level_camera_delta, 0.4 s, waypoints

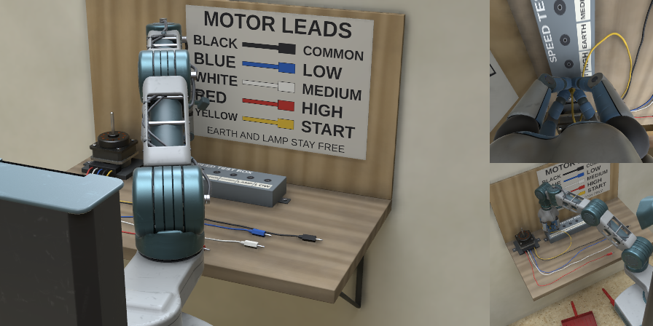R -169 654 1708, 0 100 0, -97 0 -24, 4, tips 0 -9 157, 10 0 157, 0 15 157, -13 0 157. Camera 719, 0 37 93, 100 0 0

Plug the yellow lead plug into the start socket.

R500500500499500500496t500517487i473500479m500469478r529500478
